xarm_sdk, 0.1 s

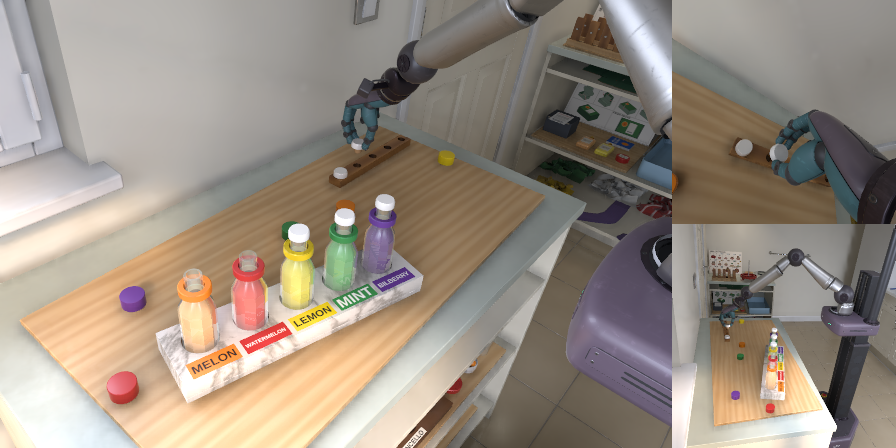R 719 -169 941, 0 0 -100, 99 -12 0, 23, tips 15 27 124, 24 65 126, 6 65 125, -10 42 57, -22 41 51. Base. Camera 86 649 1491, 51 -62 -60, -73 -68 7
arm.set_servo_cartesian([718.7, -169.3, 941.3, -180.0, 0.0, 83.3])
arm.set_gripper_position(203)
arm.move_thumb(14.8, 27.2, 124.4)
arm.move_index(24.0, 65.0, 125.9)
arm.move_middle(5.9, 65.2, 125.1)
arm.move_ring(-10.1, 41.5, 56.7)
arm.move_little(-21.7, 41.5, 51.0)
base.move(0.0, 0.0, 0.0)

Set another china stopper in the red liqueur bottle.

arm.set_servo_cartesian([696.5, -116.2, 971.6, -179.9, 0.0, 87.3])
arm.set_gripper_position(71)
arm.move_thumb(17.2, 46.9, 119.2)
arm.move_index(22.0, 52.4, 122.0)
arm.move_middle(5.7, 56.6, 122.0)
arm.move_ring(-10.4, 41.5, 56.9)
arm.move_little(-21.3, 41.3, 50.9)
base.move(-0.1, -0.1, 0.0)
